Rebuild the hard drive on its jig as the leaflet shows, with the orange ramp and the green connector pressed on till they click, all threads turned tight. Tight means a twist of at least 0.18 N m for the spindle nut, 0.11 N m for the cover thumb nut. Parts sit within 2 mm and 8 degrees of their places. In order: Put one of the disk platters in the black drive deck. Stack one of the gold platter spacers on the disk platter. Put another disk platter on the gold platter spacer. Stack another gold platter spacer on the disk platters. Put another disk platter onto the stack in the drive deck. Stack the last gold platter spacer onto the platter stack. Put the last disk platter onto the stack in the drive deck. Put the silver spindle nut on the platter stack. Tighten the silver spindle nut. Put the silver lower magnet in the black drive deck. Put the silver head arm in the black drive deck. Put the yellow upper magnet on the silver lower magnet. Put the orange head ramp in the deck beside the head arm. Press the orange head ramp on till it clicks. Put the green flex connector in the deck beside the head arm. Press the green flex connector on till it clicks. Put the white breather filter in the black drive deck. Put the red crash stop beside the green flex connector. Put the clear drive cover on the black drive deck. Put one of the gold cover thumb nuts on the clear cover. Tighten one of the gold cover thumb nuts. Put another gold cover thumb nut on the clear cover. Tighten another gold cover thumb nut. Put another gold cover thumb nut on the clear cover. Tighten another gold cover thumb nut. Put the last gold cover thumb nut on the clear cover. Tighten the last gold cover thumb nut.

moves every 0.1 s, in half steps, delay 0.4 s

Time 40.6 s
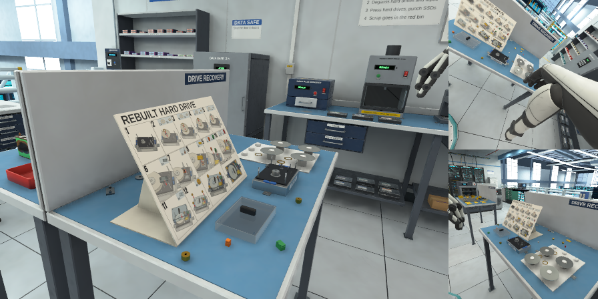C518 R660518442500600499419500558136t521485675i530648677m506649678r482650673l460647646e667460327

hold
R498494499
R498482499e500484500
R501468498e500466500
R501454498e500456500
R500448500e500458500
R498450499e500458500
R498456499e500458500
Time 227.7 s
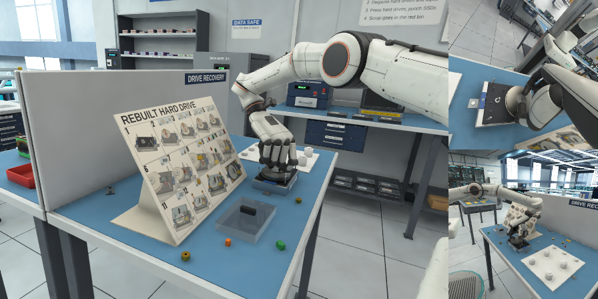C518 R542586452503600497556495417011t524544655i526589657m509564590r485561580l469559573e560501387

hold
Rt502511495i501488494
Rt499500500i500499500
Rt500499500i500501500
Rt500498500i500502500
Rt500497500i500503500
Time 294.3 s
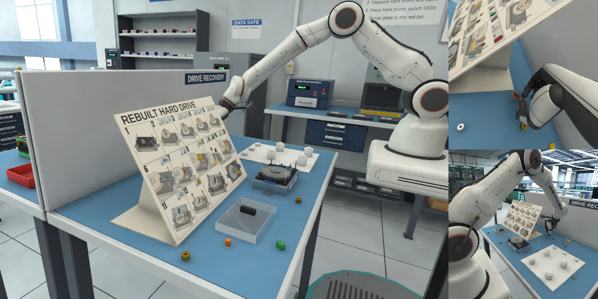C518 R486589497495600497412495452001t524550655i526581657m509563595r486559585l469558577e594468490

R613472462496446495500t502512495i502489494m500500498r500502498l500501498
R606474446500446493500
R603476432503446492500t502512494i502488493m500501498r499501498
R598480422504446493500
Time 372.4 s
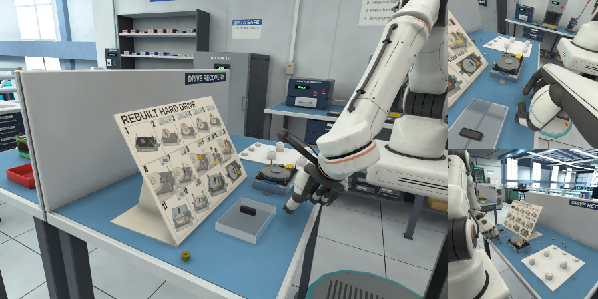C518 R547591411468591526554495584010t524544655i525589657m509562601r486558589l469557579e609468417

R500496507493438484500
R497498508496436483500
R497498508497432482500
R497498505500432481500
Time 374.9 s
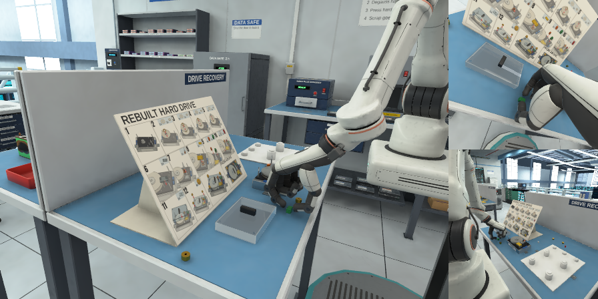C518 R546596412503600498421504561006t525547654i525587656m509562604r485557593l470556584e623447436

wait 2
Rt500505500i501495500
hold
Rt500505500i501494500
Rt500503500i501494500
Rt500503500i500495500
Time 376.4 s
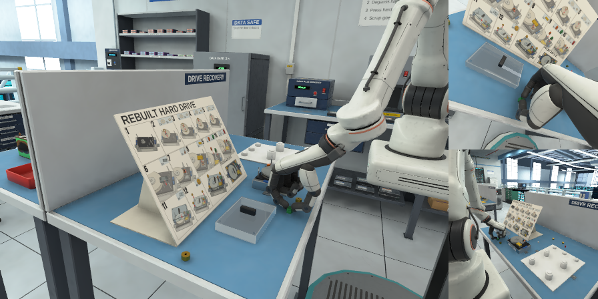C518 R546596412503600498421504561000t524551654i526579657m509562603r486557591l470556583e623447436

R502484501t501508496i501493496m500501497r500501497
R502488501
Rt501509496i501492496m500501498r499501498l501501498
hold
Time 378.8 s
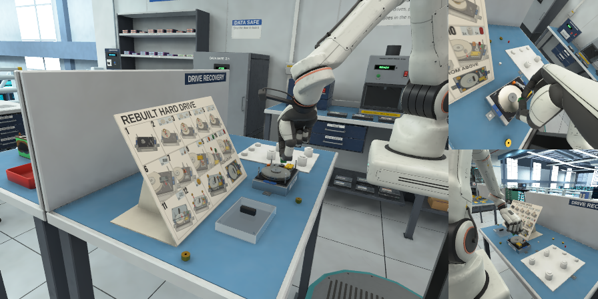C518 R548574456500600497520503598000t524552655i526579657m509564589r485561580l468559573e622443452

R502532532503516499500
R502534513
R502530504
R504516500
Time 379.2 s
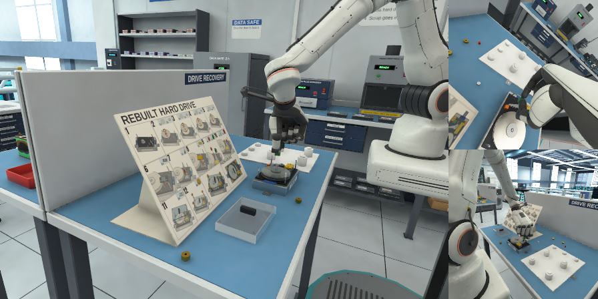C518 R548578473500600497549503587000t524552655i526579657m509564589r485561580l468559573e615446458

hold
hold
R502498501
hold
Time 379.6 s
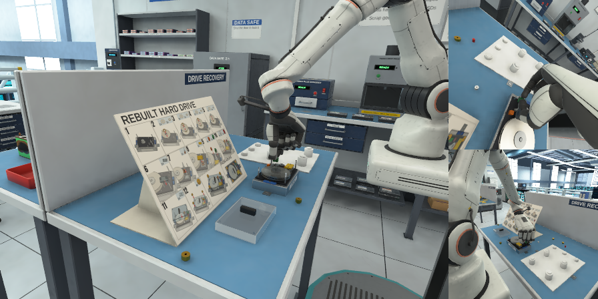C518 R548584475500600498552502586000t524552655i526579657m509564589r485561580l468559573e611449458

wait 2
R501502498
R501506498
hold
R502500501
R502500501
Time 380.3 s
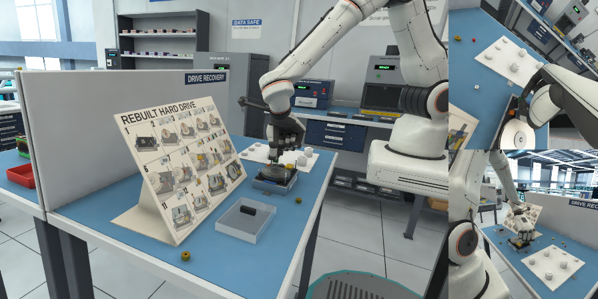C518 R548584475500600498551502586000t524552655i526579657m509564589r485561580l468559573e611449458

R502504501
R503504502
R503504502
R502506501
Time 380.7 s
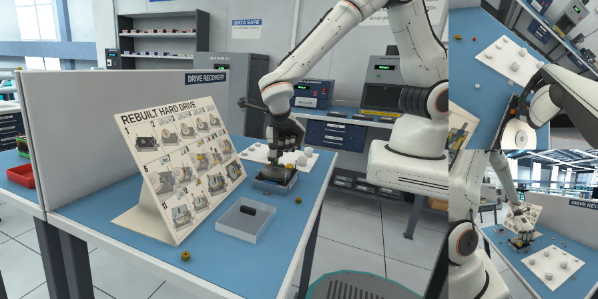C518 R547585475500600498551502586000t524552655i526579657m509564589r485561580l468559573e610449457

R502508501
hold
hold
hold
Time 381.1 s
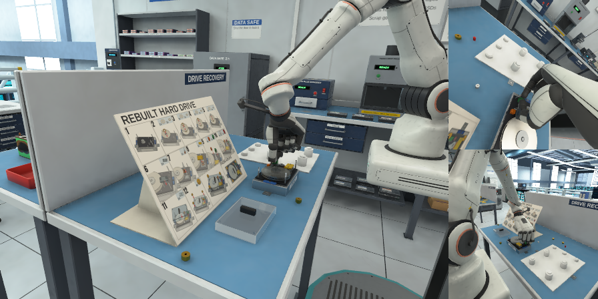C518 R547585475500600498551502586000t524552655i526579657m509564589r485561580l468559573e610449457

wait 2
R502508501
hold
R502510501
R502510501
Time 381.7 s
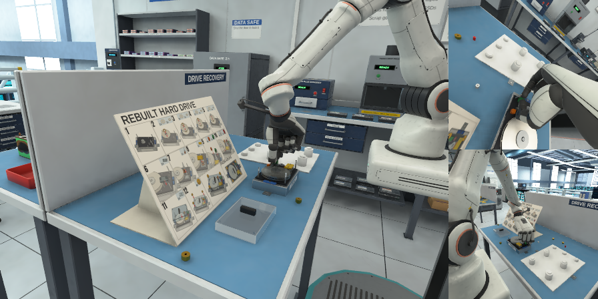C518 R548586475500600498551502586000t524552655i526579657m509564589r485561580l468559573e610450457

R502510501
hold
hold
hold
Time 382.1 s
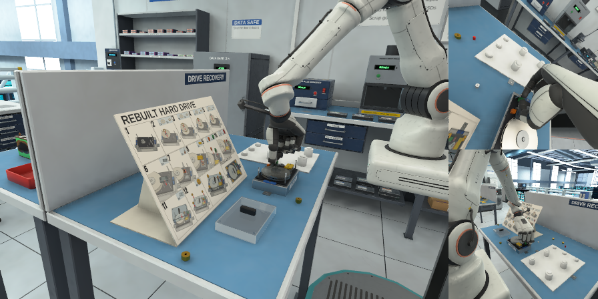C518 R548586475500600498551502586000t524552654i526579657m509564589r485561580l468559573e609450457

hold
R501510503
R501512503
R502514501
R502514501
hold
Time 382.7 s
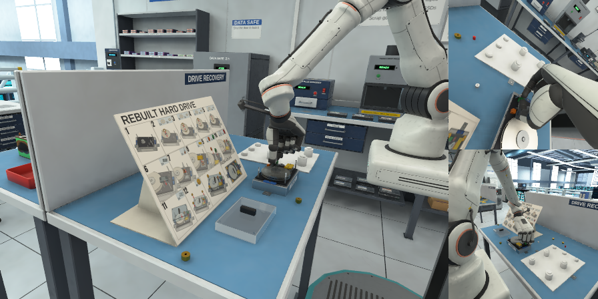C518 R548586475500600498551502586000t524552654i526579656m509564589r485561580l468559573e609450457

hold
hold
R502508501500500500500
hold
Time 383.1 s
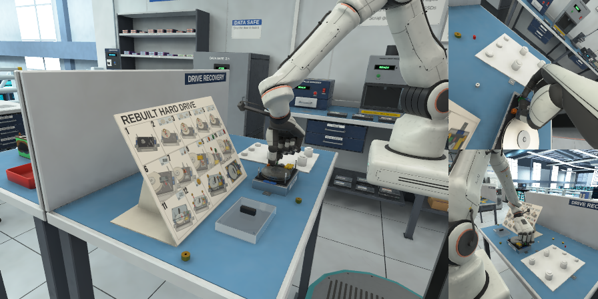C518 R548587475500600498551502586000t524552654i526579657m509564589r485561580l468559573e609450457

hold
R502504501
R502500501
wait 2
R502500501
hold
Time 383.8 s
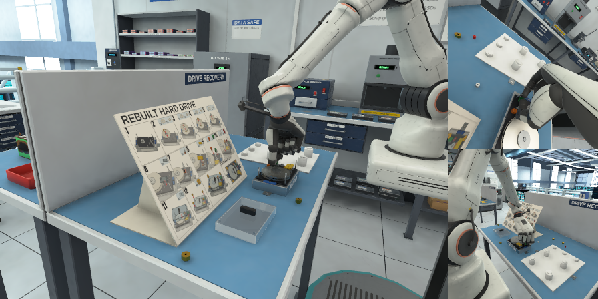C518 R548587475499600498552502586000t524552654i526579657m509564589r485561580l468559573e609450457

hold
Rt501506497i501494497
R503500502t500499500i500499500
R503498502i500501500
R503496502t500498500i500502500
R503488502t500497500i500503500
R504482505t500498500i499504500m500499504r500499502l500499502
R508484510507500497500m500499507r501497504
R512494515514500492500m500497510r501496506l501498504
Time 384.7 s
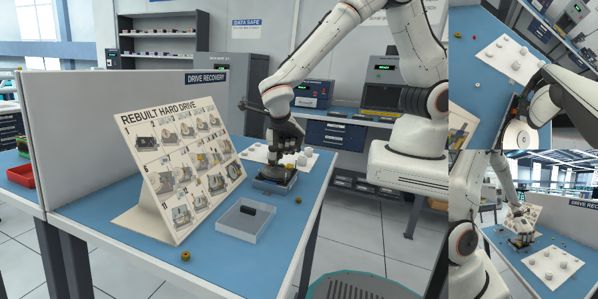C518 R548587475500600498551502586000t524551654i526580657m509564589r485561580l468559573e609450457

R508498510m500497507r500498509l502497508
R504500505506500499500t500501500m500498506
Rm499500503r500500506l500500504
Rm499500503l500500503
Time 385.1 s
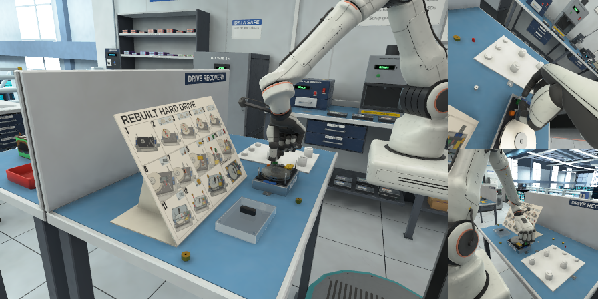C518 R548584476500600500551500586003t524549654i525584657m509563593r486559582l468559574e610449457

Rm500501503r500500502
hold
Rm500501502r500500501l501500501
Rm500501502
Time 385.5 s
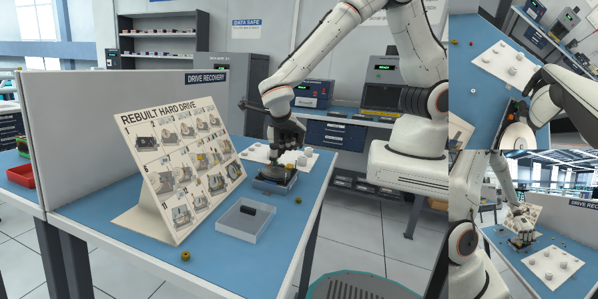C518 R549584478503600505551494586002t524549654i525584657m509560601r486557591l469556582e609450456

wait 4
R504500500
hold
hold
hold
R502502501
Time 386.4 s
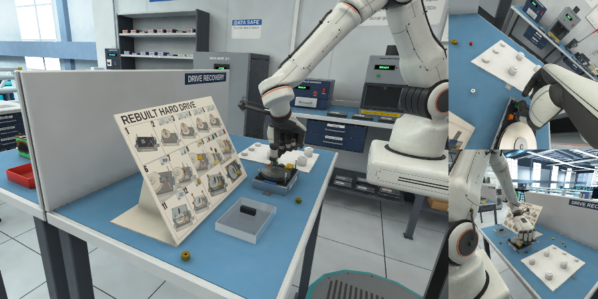C518 R549584477503600505551494586002t524550654i525585657m509562605r486557594l470556584e609450456

R502506501498500499500
R502506501
R502506504
R503508502
R503512502
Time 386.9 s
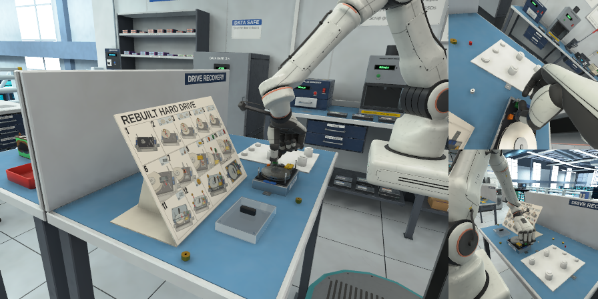C518 R550585477503600505551494586002t524550654i525585657m509562605r486557594l470556584e609450456

R503516502
R503520502t501499502
R505522503
R507524504t502497505
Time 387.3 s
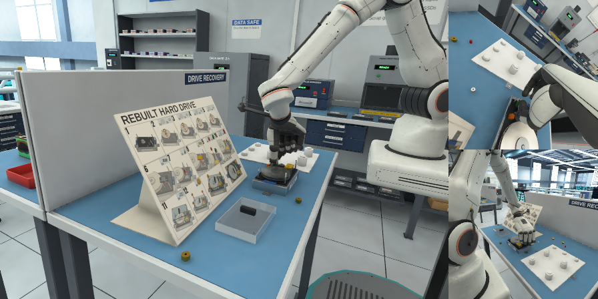C518 R549586477503600504551495586001t524550653i525585657m509562605r486557594l470556584e608451456

R506524506t502496506
hold
Rt502495508
Rt503494508
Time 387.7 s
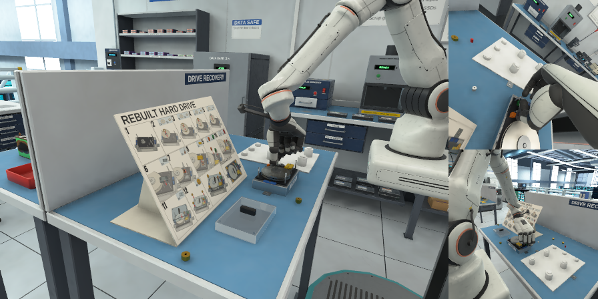C518 R549587477502600504551496586000t523552650i525585657m509562605r486557594l470556584e607451456

Rt503493509
Rt503492509
Rt503492510
Rt504491510
R506524506
R506518506t504490509
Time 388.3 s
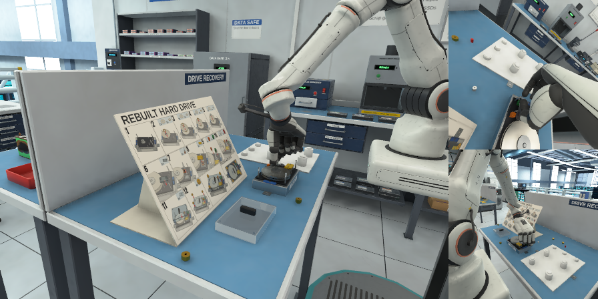C518 R549587477501600504551496586000t523552651i525585657m509562605r486557594l470556584e607451456

R506510506t503489509
R503504507
R502500504t502489507
R501498503
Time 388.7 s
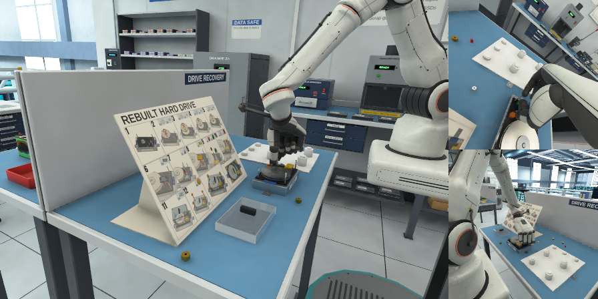C518 R549587477501600503551496586000t524552653i525585657m509562605r486557594l470556584e608451456

R500496500500502500500
R498498496489504507500t501492503
R495502492477504514500t500495501
R496502491471506520500t500497500
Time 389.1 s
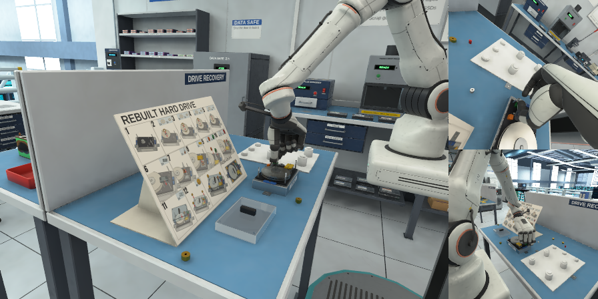C518 R550585478503600504551495586003t525548658i525585657m509562605r486557594l470556584e609450457

R498502492472506518500t499504496
R499502497483502513500t498507495
R500506500
R503506499t499504498
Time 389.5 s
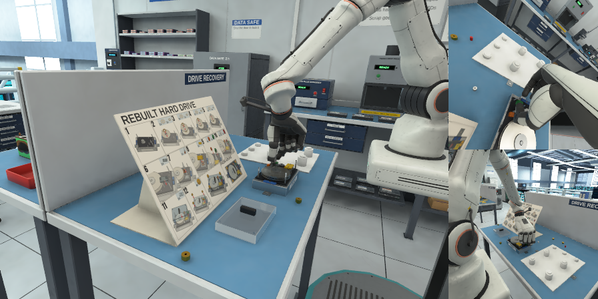C518 R548585476496600493553508584011t526541660i525585657m509562605r486557594l470556584e612448459

R502506501
R502502501
hold
hold
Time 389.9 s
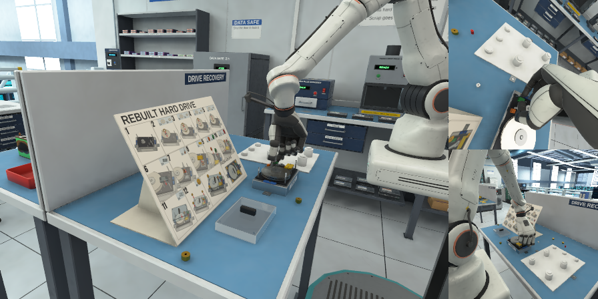C518 R548587474488598482554521582004t524547655i525585657m509562605r486557594l470556584e617445462

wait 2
Rt500504500i501494500
hold
Rt500504500i501494500
Rt500504500i500499499
hold
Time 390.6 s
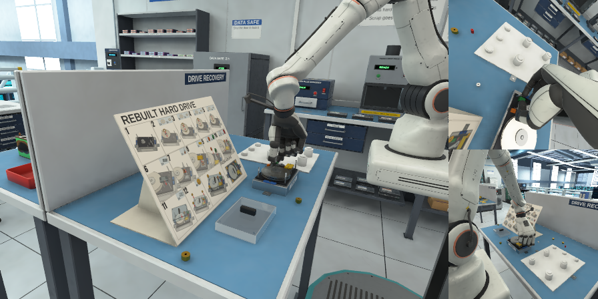C518 R547587474488598482554521582003t524549655i525585657m509562605r486557594l470556584e616445462

Rt500501499i500496498m499500500r500500499
Rt501502497i501494497m500500496r500500496l500500497
Rl501500496
Rm500500495r500500496l501501496
R500496500t500503498i501495498m500500495r500500496l501501496
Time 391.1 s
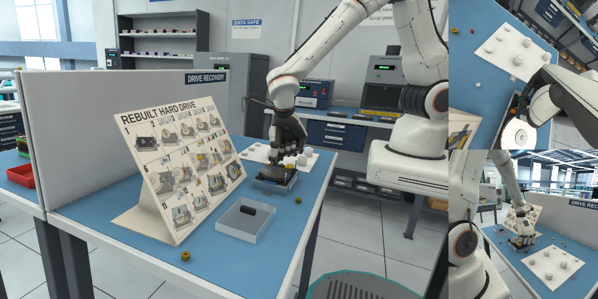C518 R548587474488598482554521582000t524554656i526581657m509562605r486557594l470556584e616445462

Rr500500496
R500494500m500500496r500501496l500501497
Rm500500496r500501496l500501497
hold
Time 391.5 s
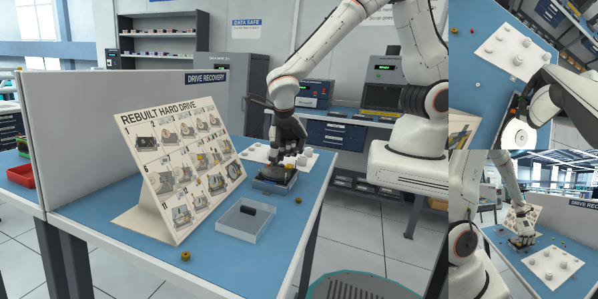C518 R548587474488598482554521582000t525552655i526580657m509562600r486557589l470556580e616445462

Rm500501496r499501497l500501498
hold
Rr499502499
hold
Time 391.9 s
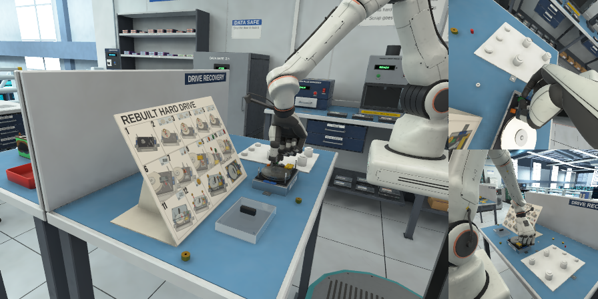C518 R548587474488598482554521582000t524552654i526580658m509562595r486558584l470558576e616445462

hold
Rt500501499i500497498
Rt500501500i500499500r500499500
Rt500499500i500501500
Rt500498500i500502500
R502496501t500497500i500503499
Rt500496500i500505500m500500502r500500501l500500501
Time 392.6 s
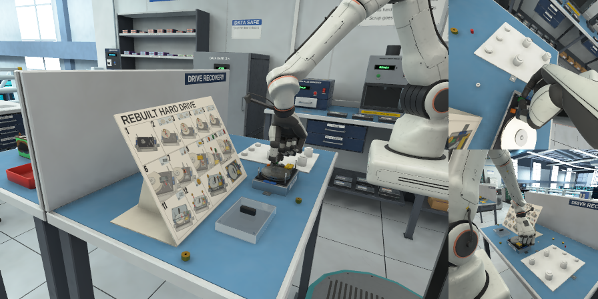C518 R548587474488598482554521582000t524552654i526581658m509563592r486559582l469559575e616445462

Rt500498500i499503499m500499507r500499503l501498505
Rm500499510l500499505
Ri500500499m500500508r500499508l500500504
Rm500500503l500500504
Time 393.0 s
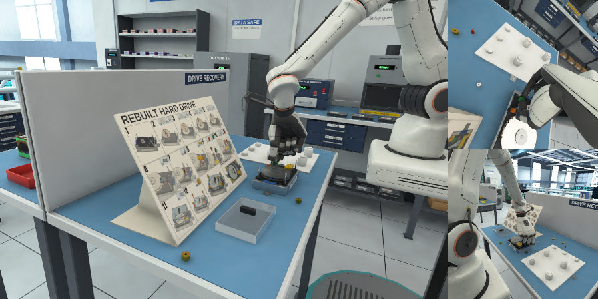C518 R547586474488598482554521582002t524550654i526584657m509563592r486558582l469559575e616445462

R503494499m499500503r500500506l500500502
R503484499m499500503r500500503l500500502
R503472502r500500502l501499502
R503462502m500500502
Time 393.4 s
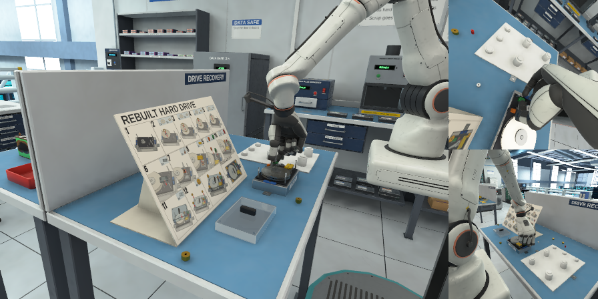C518 R547586474488598482554521582004t524549654i525586657m509562601r486557589l469558580e616445462

R496462507498508496500
R484472514495520492500l501499501
R472484523496532488500
R460494530493542484500
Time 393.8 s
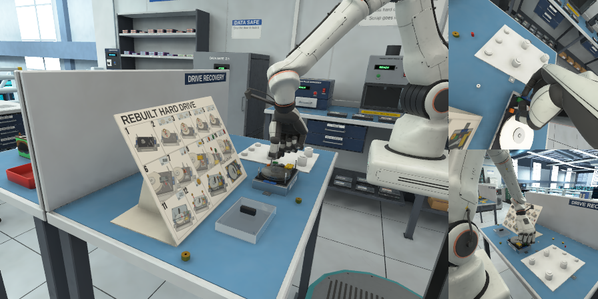C518 R548582474488598482554521582004t524549654i526586657m508562604r486557593l469557583e618444462

R452504536489552484500
R447514540487560483500
R443524542486562482500
R440534540484562483500
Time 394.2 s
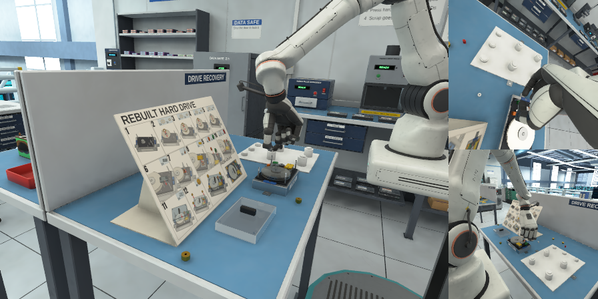C518 R543577477491598482569519570004t524549654i526586657m509561605r486557594l470556584e616446464

R442540532485556486500
R449544522491546488500
R458542511496536488500
R466538502499524490500
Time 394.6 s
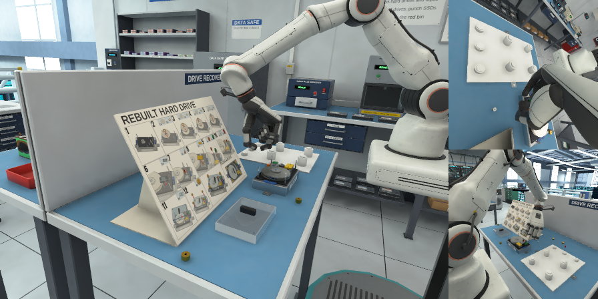C518 R531580485496597476594512532004t524549654i526586657m509561605r486557594l470556584e597460472

R478528501499516494500
R492514502
hold
R502498501
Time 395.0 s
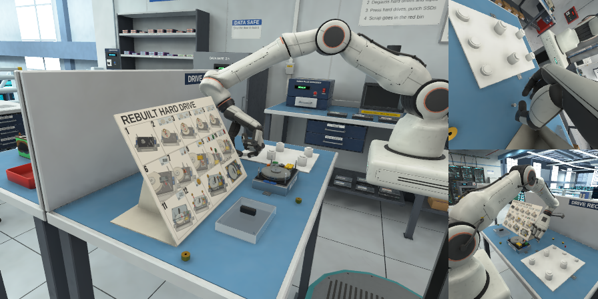C518 R520589488499596472600501500004t524549654i526586657m509561605r486557594l470556584e582482481

R503500499502500501500
hold
hold
hold
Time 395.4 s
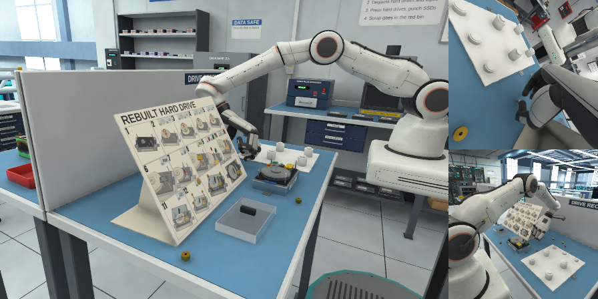C518 R518592488499596472600499495004t524549654i526586657m509561605r486557594l470556584e579489483

hold
R502508501
R501516498
R501516498
R503510499
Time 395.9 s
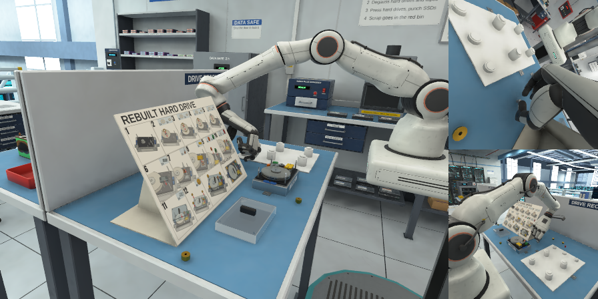C518 R518592488499596473600499495004t524549654i526586657m509561605r486557594l470556584e579489482

hold
R503500502
hold
hold
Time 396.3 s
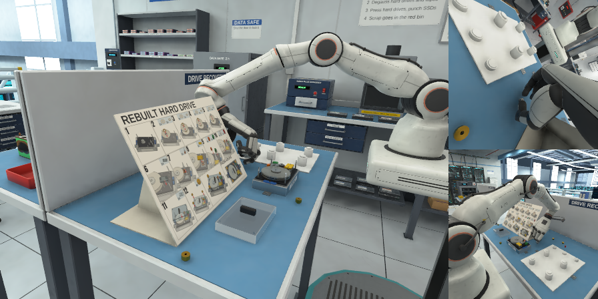C518 R518595488499596473600499495004t524549654i526586657m509561605r486557594l470556584e578491482

hold
Rt500505500i500495500
hold
Ri500495500
Rt500503500i500495500
Ri501495500
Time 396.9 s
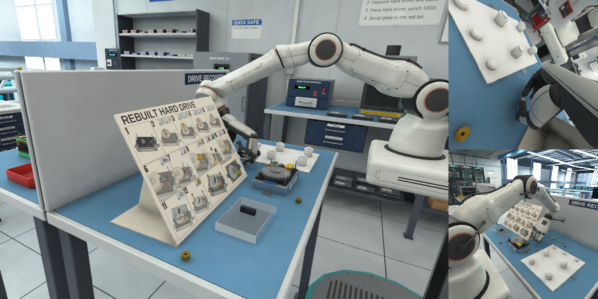C518 R518596488499596473600499495002t524550654i526585657m509561605r486557594l470556584e578491483

Rt500503500i501495500
Rt500499500i500499499
Rt501502498i500497497m500500499r500500499l500500499
Rt501505496i501495496m500500496r500500496l500500496
